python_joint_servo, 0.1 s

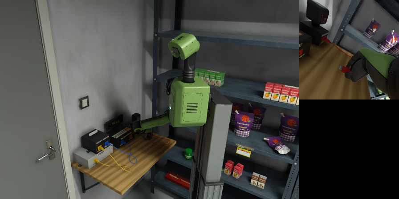R joints -14 33 88 -106 135, 219 -483 73, -8 -13 -99, -71 -69 14, 11, tips 16 37 123, 21 64 126, 4 61 125, -13 58 122. Torso joints 913. Base. Camera 366 1076 1057, -10 -92 -38, -99 10 1
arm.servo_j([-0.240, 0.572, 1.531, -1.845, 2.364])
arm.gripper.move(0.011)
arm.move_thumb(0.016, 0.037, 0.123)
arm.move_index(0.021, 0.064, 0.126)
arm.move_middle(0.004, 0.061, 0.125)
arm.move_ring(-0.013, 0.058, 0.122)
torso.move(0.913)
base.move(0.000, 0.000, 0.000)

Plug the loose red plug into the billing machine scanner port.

arm.servo_j([-0.225, 0.565, 1.510, -1.829, 2.373])
arm.gripper.move(0.000)
arm.move_thumb(0.017, 0.054, 0.116)
arm.move_index(0.020, 0.050, 0.121)
arm.move_middle(0.004, 0.057, 0.123)
arm.move_ring(-0.013, 0.058, 0.121)
